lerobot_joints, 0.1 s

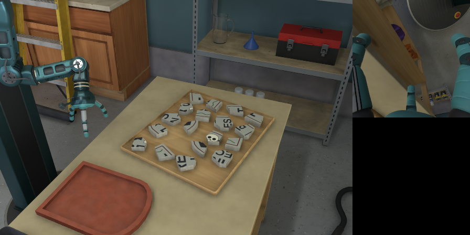R joints -37 -15 112 -40 -98 -92, 287 67 23, 0 0 -100, -55 84 0, 148, tips 0 -84 152, 73 42 153, -73 42 152. Torso joints 778. Base. Camera 1158 -826 899, -36 72 -59, 90 44 -2
{"j1.pos": -36.7, "j2.pos": -14.8, "j3.pos": 112.5, "j4.pos": -40.4, "j5.pos": -98.2, "j6.pos": -92.2, "grip.pos": 100, "thumb_x.pos": 0.0, "thumb_y.pos": -83.7, "thumb_z.pos": 152.2, "index_x.pos": 72.6, "index_y.pos": 41.9, "index_z.pos": 152.6, "middle_x.pos": -72.7, "middle_y.pos": 42.0, "middle_z.pos": 152.2, "t1.pos": 778.2, "forward.pos": 0.0, "left.pos": 0.0, "turn_left.pos": 0.0}

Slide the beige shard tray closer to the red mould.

{"j1.pos": -36.2, "j2.pos": -12.0, "j3.pos": 118.6, "j4.pos": -41.9, "j5.pos": -106.3, "j6.pos": -94.9, "grip.pos": 87, "thumb_x.pos": 0.0, "thumb_y.pos": -71.2, "thumb_z.pos": 152.3, "index_x.pos": 62.6, "index_y.pos": 36.1, "index_z.pos": 152.7, "middle_x.pos": -61.7, "middle_y.pos": 35.7, "middle_z.pos": 152.3, "t1.pos": 778.2, "forward.pos": 0.0, "left.pos": 0.0, "turn_left.pos": 0.0}
